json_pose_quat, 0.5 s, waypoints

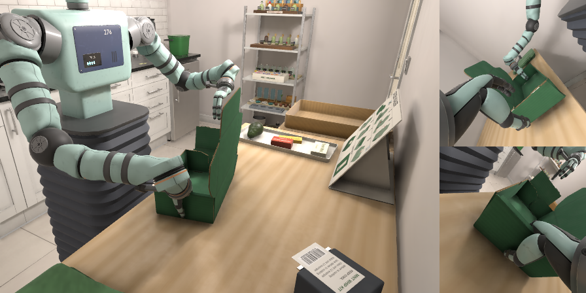R 466 -149 20, 0 1 -100, -18 98 1, 3, tips 12 32 103, 16 47 104, 4 49 103. L 384 206 176, 12 -33 -94, -28 89 -35, 58, tips 12 -4 104, 17 -75 106, 3 -74 105. Base. Camera 855 -722 528, -40 82 -41, 89 45 2
{"right": {"position": [0.466, -0.149, 0.020], "rotation": [0.002, -0.089, 0.996, 0.005], "gripper": 0.003, "thumb": [0.012, 0.032, 0.103], "index": [0.016, 0.047, 0.104], "middle": [0.004, 0.049, 0.103]}, "left": {"position": [0.384, 0.206, 0.176], "rotation": [0.033, -0.151, 0.973, -0.174], "gripper": 0.058, "thumb": [0.012, -0.004, 0.104], "index": [0.017, -0.075, 0.106], "middle": [0.003, -0.074, 0.105]}, "base": [0.000, 0.000, 0.000]}

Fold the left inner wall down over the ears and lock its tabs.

{"right": {"position": [0.465, -0.149, 0.015], "rotation": [0.001, -0.089, 0.996, 0.008], "gripper": 0.000, "thumb": [0.017, 0.060, 0.087], "index": [0.017, 0.030, 0.095], "middle": [0.004, 0.043, 0.100]}, "left": {"position": [0.381, 0.218, 0.109], "rotation": [0.040, -0.125, 0.958, -0.257], "gripper": 0.059, "thumb": [0.012, -0.003, 0.104], "index": [0.017, -0.075, 0.105], "middle": [0.003, -0.075, 0.105]}}
